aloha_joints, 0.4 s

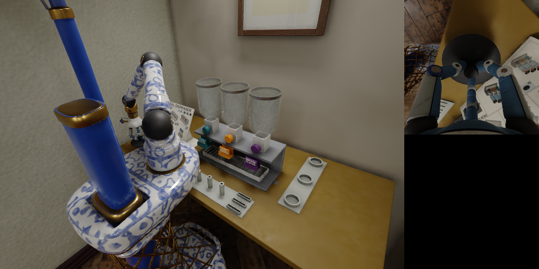R joints -44 56 36 95 -45 44 105, 239 466 75, 0 0 -100, 100 -7 0, 21, tips 0 -19 146, 15 9 146, -16 9 146. Torso joints 579. Base. Camera -331 -542 716, 65 56 -52, 61 -79 -8
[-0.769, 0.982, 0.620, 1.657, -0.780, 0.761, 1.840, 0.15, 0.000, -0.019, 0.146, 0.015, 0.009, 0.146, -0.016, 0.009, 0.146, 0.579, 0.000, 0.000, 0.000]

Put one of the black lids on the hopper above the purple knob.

[-0.581, 0.721, 0.725, 1.879, -0.661, 0.797, 1.741, 0.05, 0.000, -0.004, 0.138, -0.004, -0.002, 0.134, 0.002, -0.001, 0.135, 0.579, 0.000, 0.000, 0.000]
